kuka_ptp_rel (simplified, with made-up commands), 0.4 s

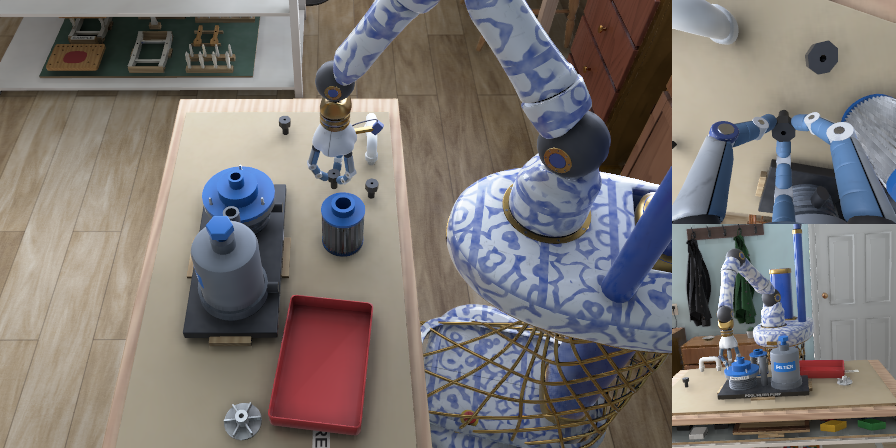R joints 28 41 18 111 -23 31 -81, 484 -95 867, 1 0 -100, 5 100 0, 22, tips 0 -18 146, 15 10 146, -18 10 146. Torso joints 582. Base. Camera 268 817 1874, 14 -60 -78, -97 -23 0

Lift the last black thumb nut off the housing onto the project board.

PTP_REL {A1 -0.60, A2 1.58, A3 -0.85, A4 -0.16, A5 -0.71, A6 -1.48, A7 0.54}
GRIP(6.8)
SET_thumb({thumb_x -1.0, thumb_y -1.1, thumb_z 1.1})
SET_index({index_x 0.1, index_y 1.0, index_z 0.1})
SET_middle({middle_x -0.1, middle_y 1.8, middle_z 0.4})
